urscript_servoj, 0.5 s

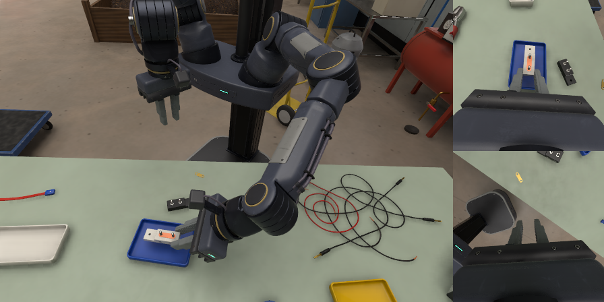R joints -31 60 12 64 -28 72 -25, 502 115 159, 0 -1 -100, 97 -25 0, 24. L joints 39 73 43 43 -14 62 -87, 685 307 45, 33 -64 -70, -89 -46 0, 23. Torso joints 520. Camera 830 495 525, -61 -38 -70, -57 82 5
servoj([-0.5480, 1.0523, 0.2102, 1.1143, -0.4857, 1.2553, -0.4314]) # right
rq_move(200) # right
servoj([0.6726, 1.2683, 0.7449, 0.7450, -0.2490, 1.0736, -1.5155]) # left
rq_move(202) # left
set_torso([0.520])

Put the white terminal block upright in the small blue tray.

servoj([-0.5479, 1.0527, 0.2102, 1.1135, -0.4857, 1.2558, -0.4317]) # right
servoj([0.6757, 1.2796, 0.7399, 0.7494, -0.2517, 1.0534, -1.5195]) # left
rq_move(255) # left
